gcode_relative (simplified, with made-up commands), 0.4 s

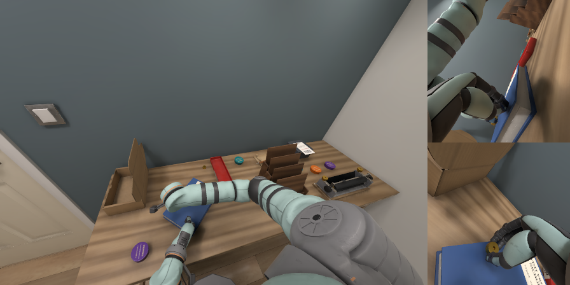R 468 -147 46, 0 0 -100, 92 -39 0, 14, tips 12 25 105, 20 53 105, 5 50 105. L 353 -143 41, 63 -29 -72, -33 73 -59, 0, tips 10 -38 103, 18 -41 105, 3 -42 106. Base. Camera 107 -54 645, 62 -49 -61, -59 -81 5

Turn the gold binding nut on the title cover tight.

T1 G91 G1 X0.1 Y0.3 Z0.3 A0.1 B-0.3 C-25.3 S0.0
T2 G91 G1 X0.1 Y0.9 Z0.1
